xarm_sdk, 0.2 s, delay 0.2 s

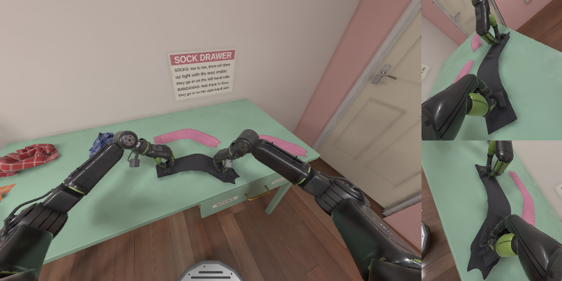R 486 -57 205, -10 -14 -99, 56 81 -17, 0, tips 16 51 119, 18 57 126, 3 52 124, -12 49 122, -28 51 109. L 512 205 205, 1 0 -100, -39 92 0, 0, tips 16 -48 121, 16 -61 126, 4 -54 125, -12 -50 122, -28 -52 109. Base. Head 0 42. Camera 107 1 737, 74 0 -67, 0 -100 0
right.set_servo_cartesian([485.9, -57.5, 205.5, -170.1, 0.0, 145.0])
right.set_gripper_position(0)
right.move_thumb(15.6, 51.4, 119.5)
right.move_index(17.7, 57.5, 125.9)
right.move_middle(3.3, 52.1, 123.6)
right.move_ring(-12.2, 49.5, 122.1)
right.move_little(-27.9, 51.4, 109.3)
left.set_servo_cartesian([511.6, 204.7, 205.4, -179.7, 0.5, -157.0])
left.set_gripper_position(0)
left.move_thumb(16.2, -48.1, 121.1)
left.move_index(15.9, -61.0, 126.2)
left.move_middle(3.6, -53.5, 124.5)
left.move_ring(-12.1, -50.0, 121.8)
left.move_little(-27.5, -52.3, 109.3)
base.move(0.0, 0.0, 0.0)
head.move(0.0, 42.0)

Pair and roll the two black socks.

right.set_servo_cartesian([486.4, -57.1, 204.2, -171.8, -0.1, 145.0])
right.move_thumb(19.0, 69.7, 108.6)
right.move_index(19.3, 37.2, 117.3)
right.move_middle(4.2, 46.7, 120.8)
right.move_ring(-12.2, 50.1, 122.1)
right.move_little(-27.7, 52.1, 109.3)
left.set_servo_cartesian([512.9, 205.6, 204.8, -179.8, 0.5, -157.0])
left.move_thumb(18.9, -70.2, 108.8)
left.move_index(19.8, -38.8, 117.4)
left.move_middle(4.1, -47.4, 121.4)
left.move_ring(-12.1, -49.9, 121.8)
left.move_little(-27.7, -52.0, 109.3)
base.move(0.1, -0.1, 0.0)
